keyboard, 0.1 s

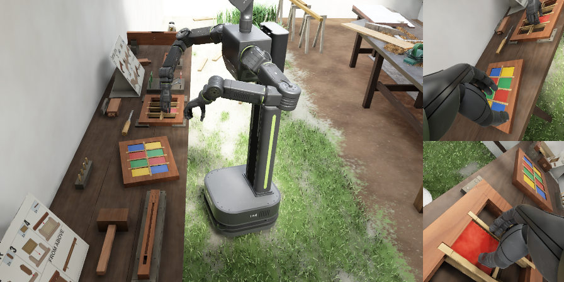R -226 1035 1881, -1 99 11, 3 11 -99, 41, tips 12 13 105, 18 66 105, 3 66 105, -10 67 102, -23 68 91. L -50 808 1396, 0 100 0, 87 0 -49, 39, tips 13 -14 105, 17 -65 106, 3 -65 105, -11 -66 102, -23 -68 92. Base. Camera 1076, 1 55 83, 100 -2 0

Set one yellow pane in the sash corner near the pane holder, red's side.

R> r12 x9 thumb 0 2 0 index 0 -2 0 middle 0 -2 0 ring 0 -5 0 little 0 -3 0
